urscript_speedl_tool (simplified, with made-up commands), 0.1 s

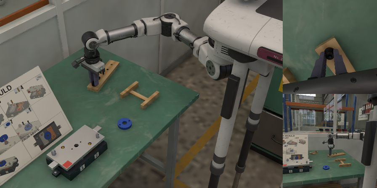R -218 1096 1389, -1 100 1, -74 -1 67, 17. Base. Camera 1935, 0 64 76, 100 0 0

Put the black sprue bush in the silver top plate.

speedl(in_tool([0.000, 0.000, -0.040, 0.00, 0.00, 0.00]), a=5)
rq_move(255)
set_base([0.000, 0.000, 0.00])
